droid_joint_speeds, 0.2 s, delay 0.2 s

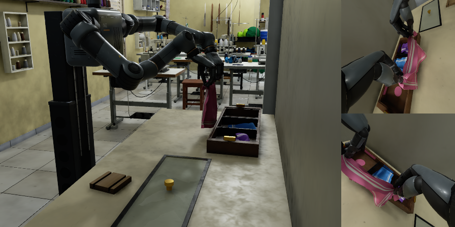R joints 46 13 -54 100 13 -95 67, 555 81 246, -1 1 -100, 100 3 -1, 0, tips 17 42 124, 24 56 124, 6 54 125, -13 49 121. L joints 51 86 -60 114 95 -42 -13, 561 256 239, -1 2 -100, -64 76 2, 0, tips 16 -38 125, 24 -52 125, 6 -50 126, -13 -48 121. Torso joints 759. Base. Camera 792 -1398 501, -26 93 -26, 96 27 -1

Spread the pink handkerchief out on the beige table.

[-0.38, 0.08, -0.32, 0.20, -0.33, 0.09, 0.21, 1.00, 0.000, 0.000, 0.000, 0.000, 0.000, 0.000, 0.000, 0.000, 0.000, 0.000, 0.000, 0.000, -0.39, 0.16, -0.17, 0.33, -0.50, 0.47, 0.24, 1.00, 0.000, 0.000, 0.000, 0.000, 0.000, 0.000, 0.000, 0.000, 0.000, 0.000, 0.000, 0.000, 0.000, 0.000, 0.000, 0.00]
